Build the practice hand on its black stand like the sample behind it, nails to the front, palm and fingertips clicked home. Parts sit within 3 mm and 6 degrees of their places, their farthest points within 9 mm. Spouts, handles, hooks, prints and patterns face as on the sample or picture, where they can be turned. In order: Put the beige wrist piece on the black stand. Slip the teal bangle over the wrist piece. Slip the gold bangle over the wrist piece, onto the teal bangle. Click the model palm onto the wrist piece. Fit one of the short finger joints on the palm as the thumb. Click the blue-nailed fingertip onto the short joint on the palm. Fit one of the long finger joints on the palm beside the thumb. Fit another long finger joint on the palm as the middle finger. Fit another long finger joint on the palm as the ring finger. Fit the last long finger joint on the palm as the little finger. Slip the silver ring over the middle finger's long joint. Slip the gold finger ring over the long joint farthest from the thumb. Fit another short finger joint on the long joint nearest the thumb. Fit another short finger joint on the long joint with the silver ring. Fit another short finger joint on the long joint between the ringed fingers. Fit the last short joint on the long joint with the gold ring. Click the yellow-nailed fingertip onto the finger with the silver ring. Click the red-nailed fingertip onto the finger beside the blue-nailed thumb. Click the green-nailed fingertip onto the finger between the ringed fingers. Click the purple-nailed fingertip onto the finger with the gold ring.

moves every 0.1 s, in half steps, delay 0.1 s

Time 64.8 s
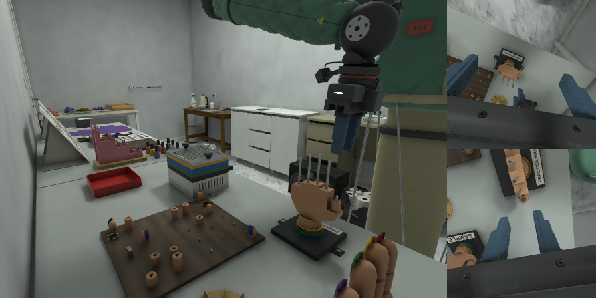C516 R559531364494600507582500558032e500433461 L589478412500600500575500434110e664337357

R458524512499568498500e492524525
R459540511498574501500e491532523
R467540507498576501500e493534519
R472538508497574500500e496534514
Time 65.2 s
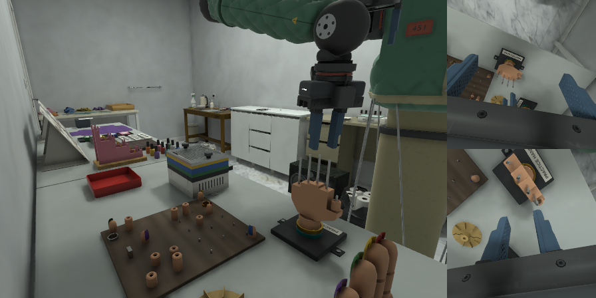C516 R549533366498600508599500517032e498435468 L589478412500600500575500434110e665338357

R474536506497574500500e496532514
R474532506498574501500e494528518
R474534509498574501500e496528514
R472534508498576501500 Le487516485
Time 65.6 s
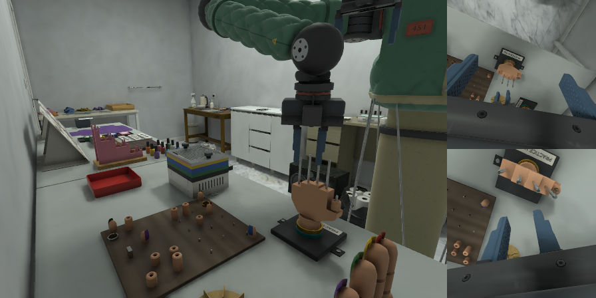C516 R543541368502600506593500463032e497439473 L589478412500600500575500434110e665338357

R473532505498576501500
R474534506498576504500
R474530506498574504500e499526508
R475532508498574501500e499524508
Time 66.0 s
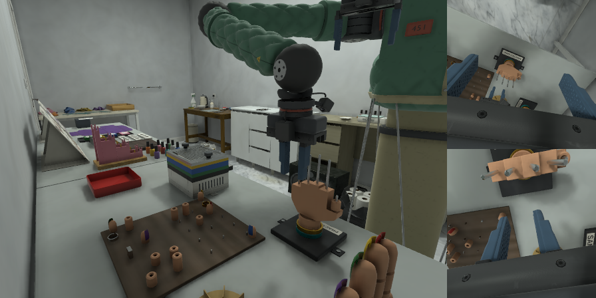C516 R537548369504600503560501420032e496445477 L589478412500600500575500434110e665338356

R473530505498576501500e499526508
R472532508500576503500e499528508
R471532506500576503500e501526502
R470534507500574503500e501526502
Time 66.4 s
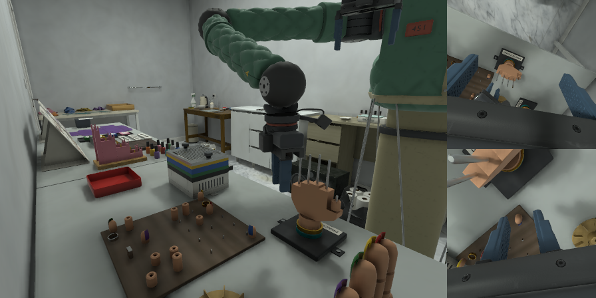C516 R530556370504600501509501400032e495449480 L589478412500600500575500434110e665338356

R470536507500574503500e501530504
R469540510500574503500e501532504
R468540509500574503500e503534500
R465550509503576503500e505540496
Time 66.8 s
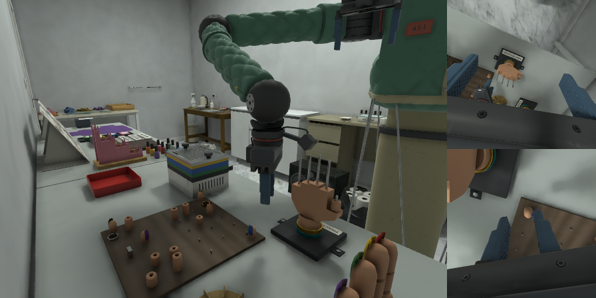C516 R523564372502600500456501410032e495454483 L589478412500600500575500434110e665338356

R471552509501566502500e505538490
R484550506501540502500
R496536501498516501500
R502518499498506501500
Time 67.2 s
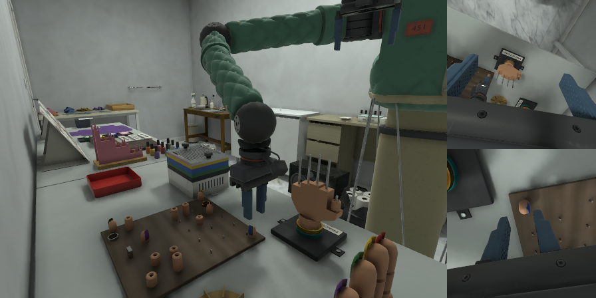C516 R517575374501600500422501437032e496460483 L589478412500600500575500434110e665338356

hold
hold
hold
R501514502501500502500
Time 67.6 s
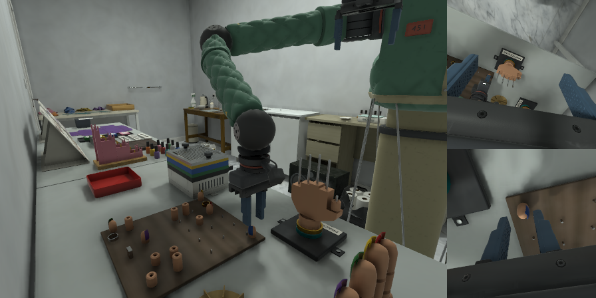C516 R517578373501600500420500440032e496461483 L589478412500600500575500434110e665338356

R498532501
R498538501501498502500
R500528500
R503514500
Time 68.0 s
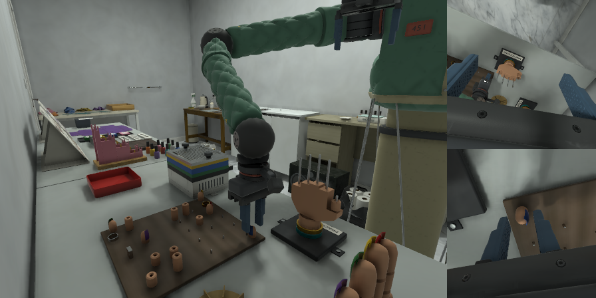C516 R516583373500600500421500439032e497465481 L589478412500600500575500434110e665338356

hold
hold
R504496502500500500468
hold
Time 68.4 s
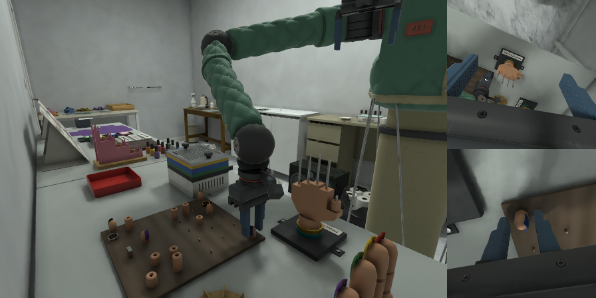C516 R516585373500600500421500439032e497466481 L589478412500600500575500434110e665338356

hold
hold
R501494502
R501474502e499488493
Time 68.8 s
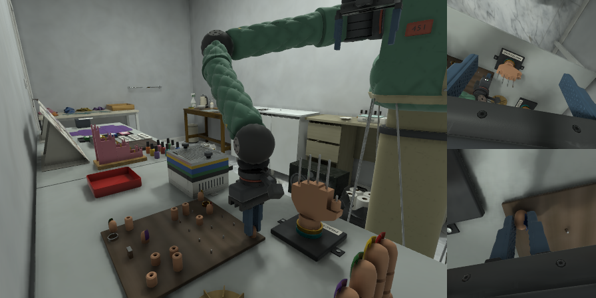C516 R516585374500600500421500439017e497466481 L589478412500600500575500434110e665338356

R503448500
R509424498500492500500
R514414498500478500500
R520418496500456500500e496462498
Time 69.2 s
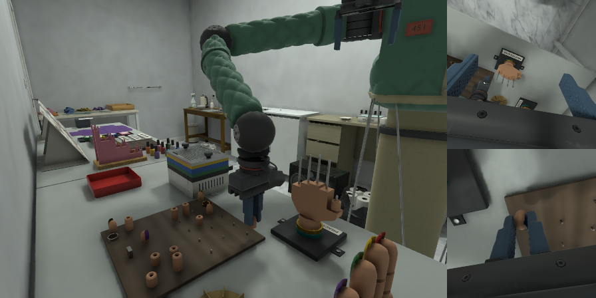C516 R517577373500600500422500437017e496461483 L589478412500600500575500434110e665338356

R526430494500438500500e498464488
R530442493501428502500e500472484
R532450494500424500500e501478483
R535456494502424499500
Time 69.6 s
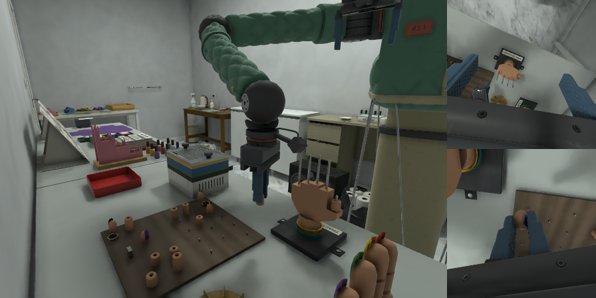C516 R521562372499600500453500412017e495452483 L589478412500600500575500434110e665338356

R536460496502426499500
R537464494500426500500e501486483
R536464493500426500500e502482480
R538466492500424500500e503486476
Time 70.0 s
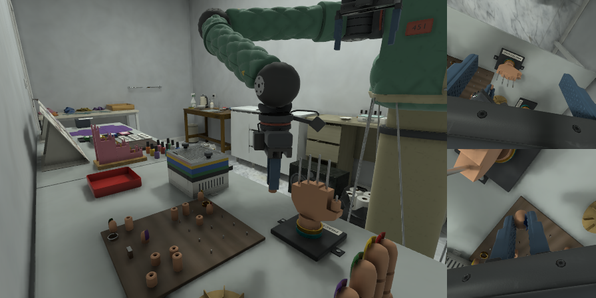C516 R528554371500600500506500400017e495447482 L589478412500600500575500434110e665338356

R538466492500426500500e503488476
R536466493500426500500e503486482
R533470496500426500500e503488482
R535468494500426500500e503486482
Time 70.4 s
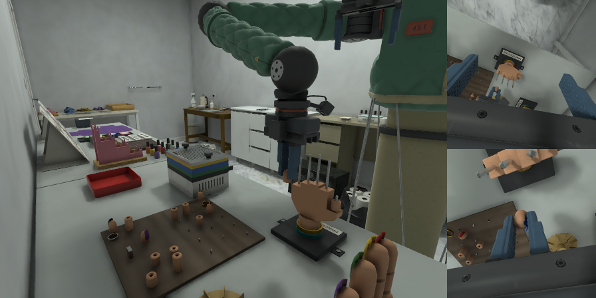C516 R535548370500600500558500418017e496443479 L589478412500600500575500434110e665338356

R536466493500424500500e505486475
R536468493500426500500e505492478
R538464492500426500500e505486478
R539466493500426500500e505486478
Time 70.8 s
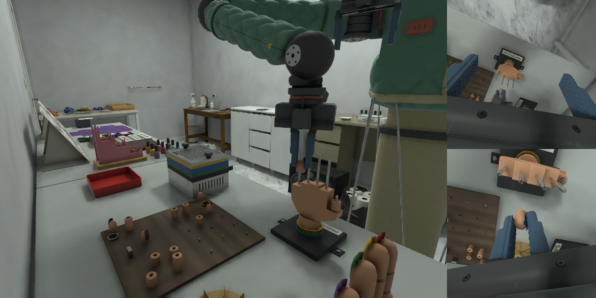C516 R542541368500600500592500461017e496439476 L589478412500600500575500434110e665338356

R540460492500424500500e506482474
R543462492500424500500
R546464492500426500500
R552476490500428500500
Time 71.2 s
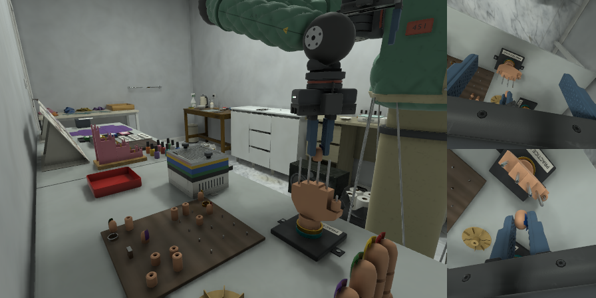C516 R550534366500600500599500514017e497434472 L589478412500600500575500434110e664338356

R555498490500438500500e511500457
R543522492500460500500
R520540496
R508552501
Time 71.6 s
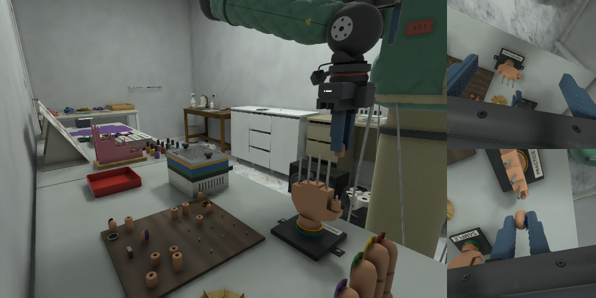C516 R559533364500600500584500554017e499433465 L589478412500600500575500434110e664338356

R503550500
R503548500
R503546500e504528483
R504542502
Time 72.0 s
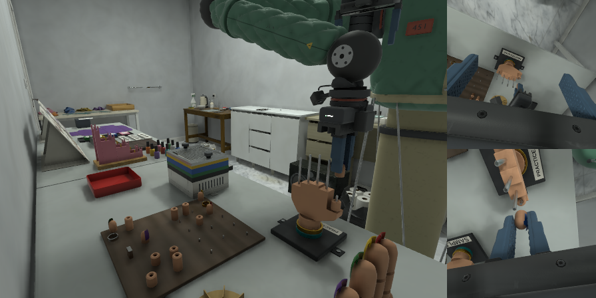C516 R560544364501600500584500555017e499440463 L589478412500600500575500434110e664338357

R503536500
R503520500
hold
hold
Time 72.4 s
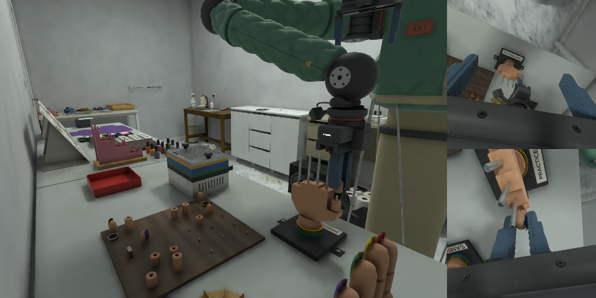C516 R560552364501600500584500555017e499444461 L589478412500600500575500434110e665338356

hold
R504508499
R503518497501498502500
R503524497
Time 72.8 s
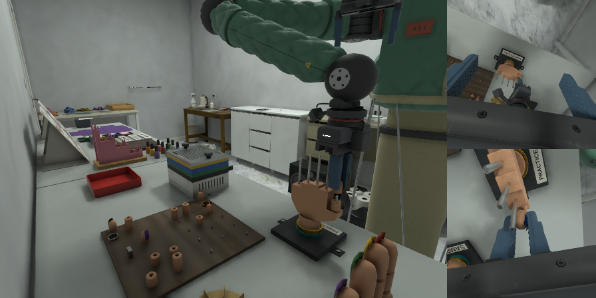C516 R560553364501600500584500555017e500444461 L589478412500600500575500434110e665338356

R502522499
R503522500
R503524500
hold
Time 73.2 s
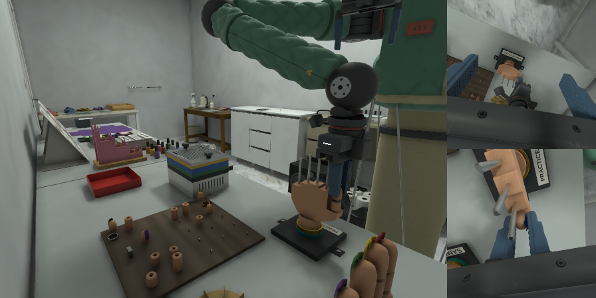C516 R560556364500600500583500556017e500446460 L589478412500600500575500434110e665338356

hold
R503514500
hold
hold
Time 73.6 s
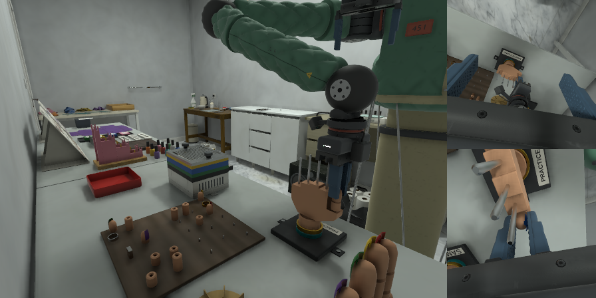C516 R560557364500600500583500556017e500447459 L589478412500600500575500434110e665338356

R503504500
R503496500
R503494500
hold
hold
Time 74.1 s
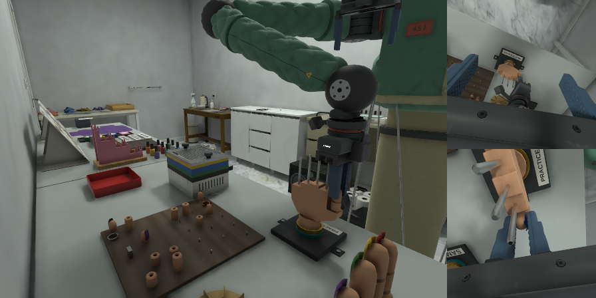C516 R560557364500600501583500556017e500447460 L589478412500600500575500434110e665339356

hold
hold
hold
R503496500
hold
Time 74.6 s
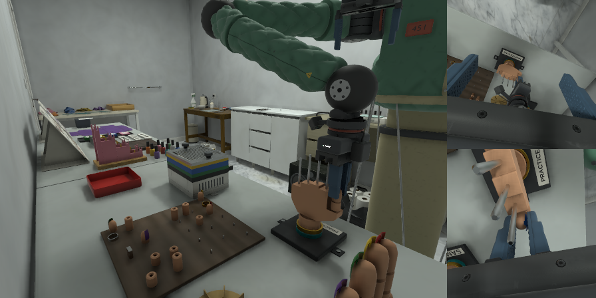C516 R560557364500600500583500556017e500447460 L589478412500600500575500434110e665338356

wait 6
R503496500500500500515
hold
hold
hold
hold
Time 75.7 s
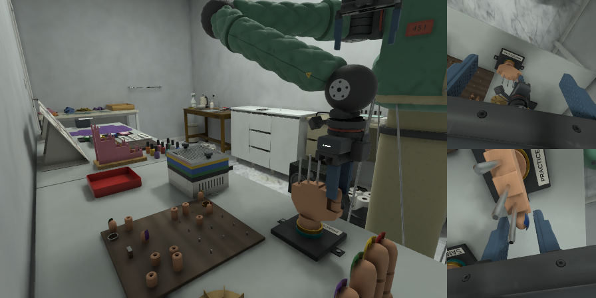C516 R560557364500600500583500555032e500447460 L589478412500600500575500434110e665338356

R503484500
R503460500
R503430500
R503408500e496454514
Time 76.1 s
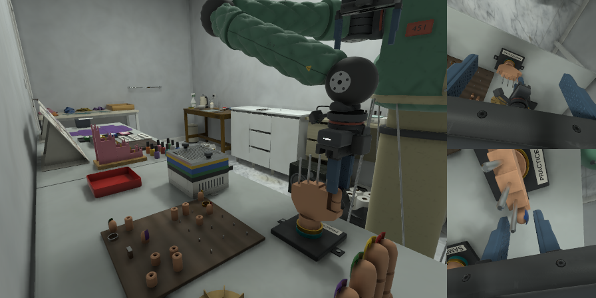C516 R560552364500600500583500555032e500446461 L589478412500600500575500434110e665338356

R492404499e497450515
R468408493
R443444488
R418490483
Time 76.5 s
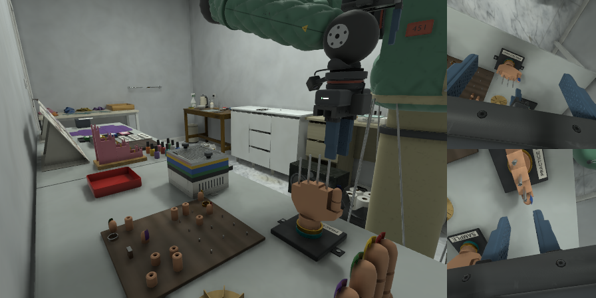C516 R555533363500600500583500556032e499435466 L589478412500600500575500434110e665338356

R408530481e497522508
R404544480
R408546481
R410548484
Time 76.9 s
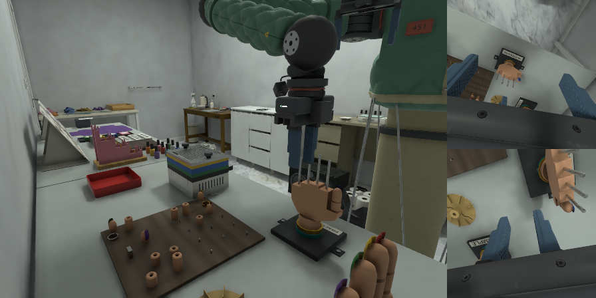C516 R536539359501600500583499555032e497437470 L589478412500600500575500434110e664338356

R411546481e500534494
R412546483e503532485
R409546483e504534483
R409544480e506540476
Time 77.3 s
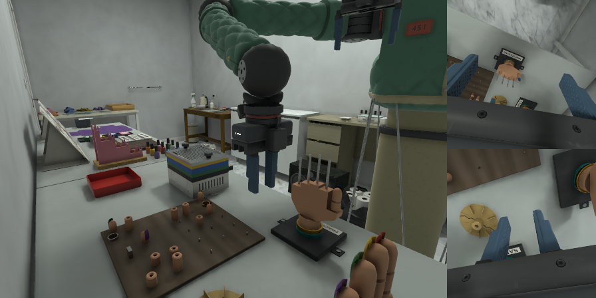C516 R516550356501600501583499556032e497443470 L589478412500600500575500434110e665338356

R408546481e508542472
R409546483e509544471 Le490516488
R410546484e511550467
R408544481e514550464
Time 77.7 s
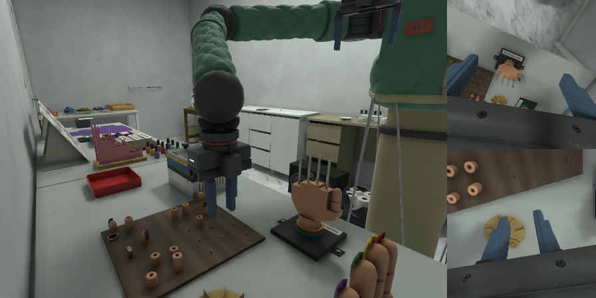C516 R496561351501600501583499556032e498450467 L589478412500600500575500434110e664338356

R416544482497500503500e516548460
R425552485e518552450
R444552490e519554455
R475542492
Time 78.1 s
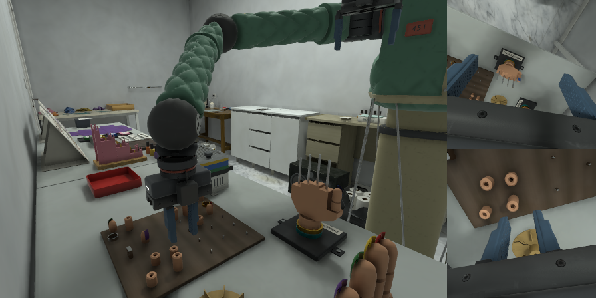C516 R478572348500600500583500555032e500458461 L589478412500600500575500434110e665338356

R496528498
hold
hold
R504496502
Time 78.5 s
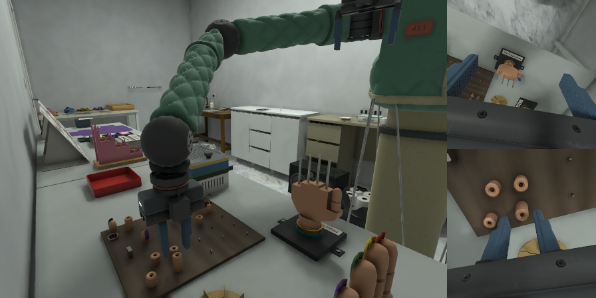C516 R476577347500600499583500555032e502463458 L589478412500600500575500434110e665338356

hold
hold
hold
R503496497
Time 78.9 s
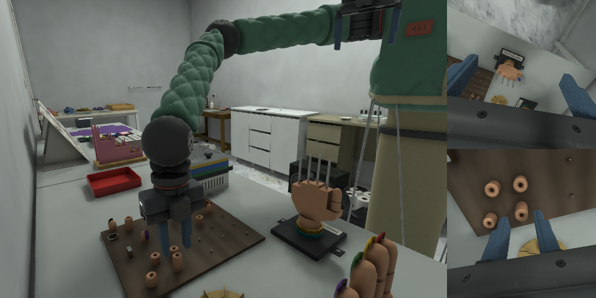C516 R476577348500600499583501555032e502463458 L589478412500600500575500434110e665338356

hold
hold
hold
R503512503501502502500
R503528503503502500500
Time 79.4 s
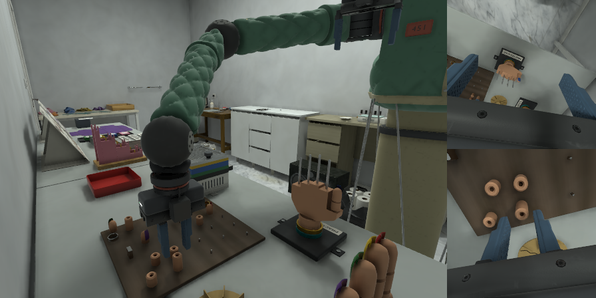C516 R476577347500600499583501555032e502463458 L589478412500600500575500434110e665338356

R503534503
R501524502
R503514503
hold
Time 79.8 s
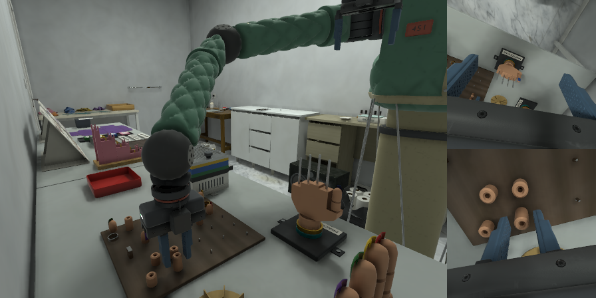C516 R476584348500600501584500555032e503467456 L589478412500600500575500434110e665338356

hold
hold
hold
hold
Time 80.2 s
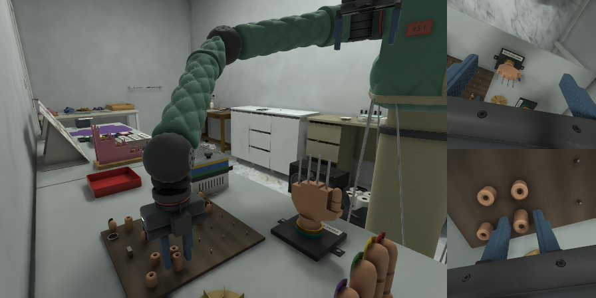C516 R476584348500600501584500555032e503468456 L589478412500600500575500434110e665338356

hold
hold
R501494502
hold
hold
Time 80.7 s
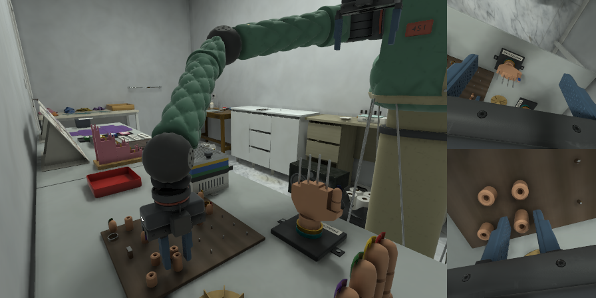C516 R476584348500600501584500555032e503468456 L589478412500600500575500434110e665338356

R504496502500500500468
hold
hold
hold
R506484500
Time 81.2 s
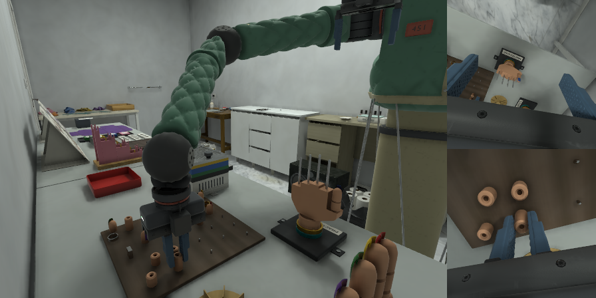C516 R476584348500600501584500555018e503468457 L589478412500600500575500434110e665338356

R510460502e501486492
R526438506
R553426513500498500500
R575428520
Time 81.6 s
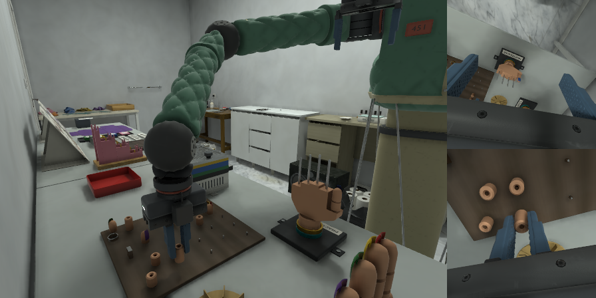C516 R478578348500600500584500555018e501462459 L589478412500600500575500434110e665338356

R589430524500498500500e489462528
R596438526500498500500e491464521
R597440525502496499500e495466515
R600442525502496499500
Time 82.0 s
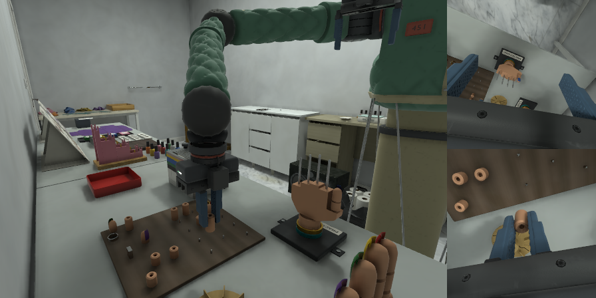C516 R495564353499600500583501556018e498452467 L589478412500600500575500434110e665338356

R596442523
R600442525502496499500
R597440525e500474506 Le491514489
R599438526500498500500e500470503
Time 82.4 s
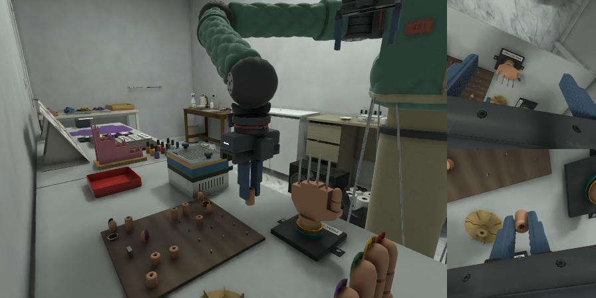C516 R515552358499600500581500558018e497445473 L589478412500600500575500434110e664338356

R599440526500496500500e500474503
R599440526e502476496
R596440523502498499500e502476493
R596444523502498499500e504480486
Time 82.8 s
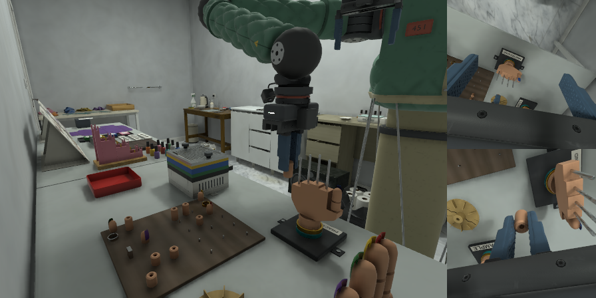C516 R535540364499600500580501560018e497437475 L589478412500600500575500434110e665338356

R593446523e504480486
R577464519500498500500e502488487
R550498513e503508485
R524516506e503516485
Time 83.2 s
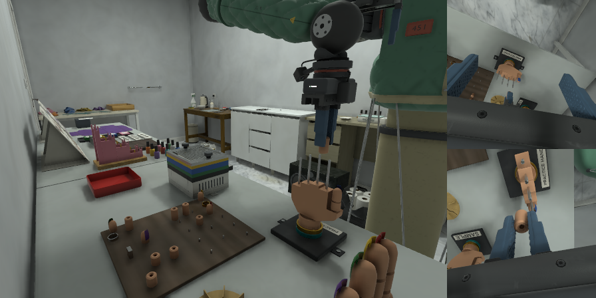C516 R553530369499600500579501561018e497432473 L589478412500600500575500434110e665338356

hold
R503500500
hold
hold
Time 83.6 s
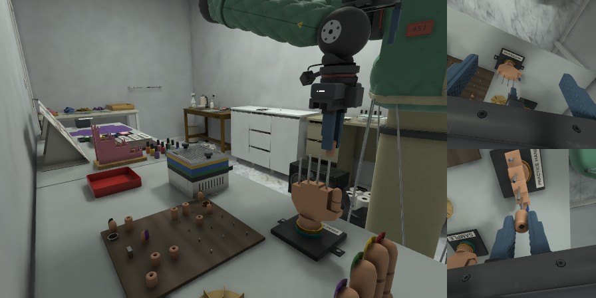C516 R556532369500600500579500561018e497433472 L589478412500600500575500434110e665338356

hold
R504506499
R503516497
R502526499
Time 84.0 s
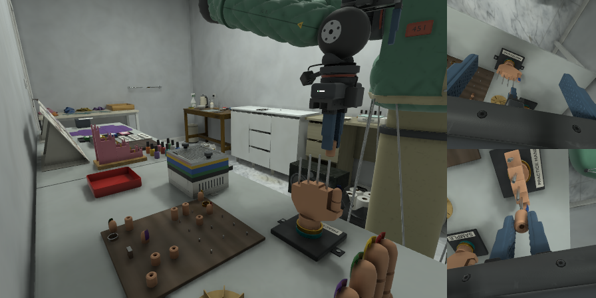C516 R556533369499600500579501561018e497434471 L589478412500600500575500434110e665338356

R503530500
R503544500
R503554500e503534482
R503554500499500498500e503532485
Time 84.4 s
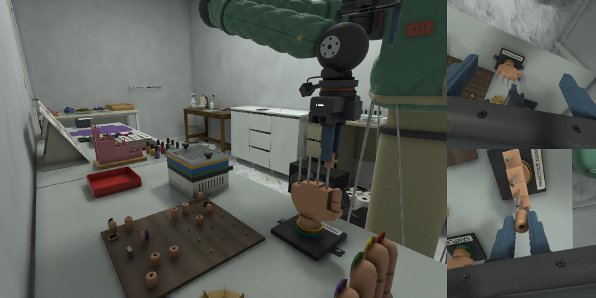C516 R556540369500600500579500561018e497438470 L589478412500600500575500434110e665338356

R503544500
R503532500500500500500
R504518499
R503506500
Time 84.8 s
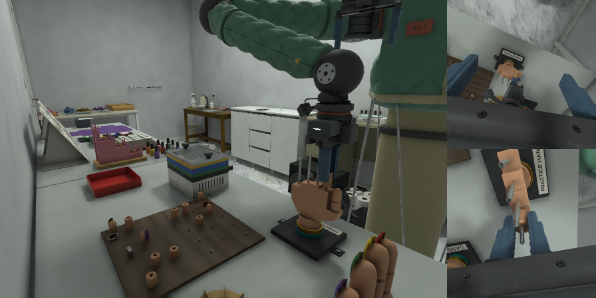C516 R556551369500600500579500561018e498443468 L589478412500600500575500434110e665338356

R503500500
hold
hold
R503498500500500500512
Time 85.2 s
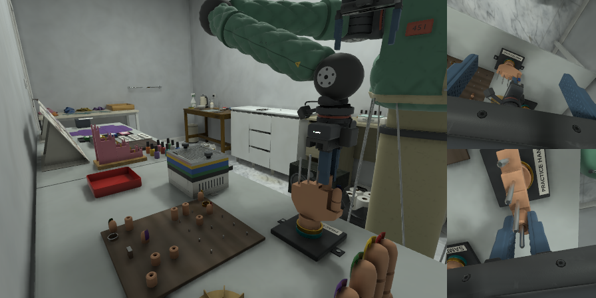C516 R556551369500600500579500561018e498444468 L589478412500600500575500434110e665338356

hold
hold
hold
R504484502
R504462502
